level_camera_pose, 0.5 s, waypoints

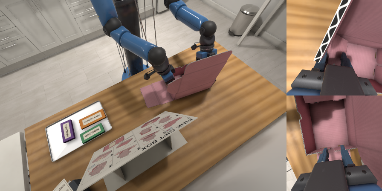R 109 609 413, 35 94 4, 36 -9 -93, 40. L 318 618 484, 13 86 -49, -94 -5 -34, 45. Base. Camera 692, -6 87 48, 100 6 0
R527652353535594504536491407040 L579655371513586451406495466045 B500500500

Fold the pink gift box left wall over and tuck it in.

R527655353533594505536493407042 L579655370514586452406496466045
